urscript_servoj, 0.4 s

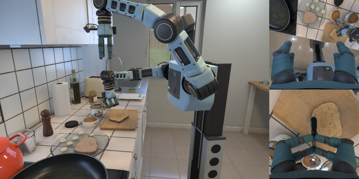R joints 73 42 -71 100 -100 103 115, 470 -177 83, -7 -4 -100, -51 86 0, 1, tips 19 -9 108, 19 8 108, -19 7 108, -19 -8 108. L joints 151 2 -137 51 -23 107 -58, 473 88 443, 0 0 -100, 0 -100 0, 112, tips 19 66 131, 19 -66 131, -19 -66 131, -19 66 131. Torso joints 747. Base. Camera 428 892 489, -10 -96 -25, -99 11 0
servoj([1.2655, 0.7285, -1.2402, 1.7406, -1.7455, 1.7937, 2.0027]) # right
rq_move(253) # right
set_thumb([0.019, -0.009, 0.108]) # right
set_index([0.019, 0.008, 0.108]) # right
set_middle([-0.019, 0.007, 0.108]) # right
set_ring([-0.019, -0.008, 0.108]) # right
servoj([2.6292, 0.0422, -2.3829, 0.8835, -0.3932, 1.8719, -1.0148]) # left
rq_move(0) # left
set_thumb([0.019, 0.066, 0.131]) # left
set_index([0.019, -0.066, 0.131]) # left
set_middle([-0.019, -0.066, 0.131]) # left
set_ring([-0.019, 0.066, 0.131]) # left
set_torso([0.747])
set_base([0.000, 0.000, 0.0000])

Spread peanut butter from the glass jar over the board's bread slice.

servoj([1.2946, 0.5480, -1.2521, 1.4935, -1.7734, 1.7970, 2.1493]) # right
rq_move(254) # right
set_thumb([0.019, -0.006, 0.107]) # right
set_index([0.019, 0.004, 0.104]) # right
set_middle([-0.019, 0.003, 0.105]) # right
set_ring([-0.019, -0.003, 0.105]) # right
servoj([2.6322, 0.0430, -2.3819, 0.8872, -0.3916, 1.8715, -1.0124]) # left
set_base([0.000, 0.000, 0.0001])
